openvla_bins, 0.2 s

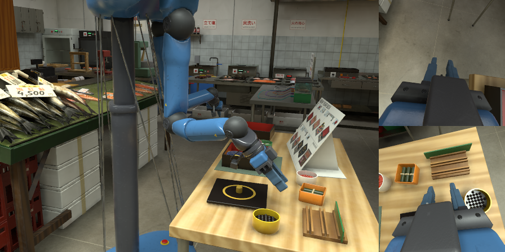R 287 178 1009, 64 77 0, -29 24 -93, 40. L 176 -76 2078, 20 50 84, 95 10 -29, 27. Base. Camera 1345, 2 -97 -25

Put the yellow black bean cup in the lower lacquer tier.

108 138 100 127 131 126 108 128 128 128 128 128 128 72 128 128 128
